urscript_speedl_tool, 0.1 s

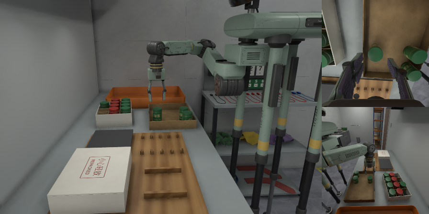R -22 306 1149, 1 100 1, 99 -1 13, 57. Base. Camera 440, 0 30 95, 100 1 0

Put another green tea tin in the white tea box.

speedl(in_tool([-0.001, 0.002, 0.100, 0.00, 0.00, 0.00]), a=5)
rq_move(134)
set_base([0.000, 0.000, 0.00])
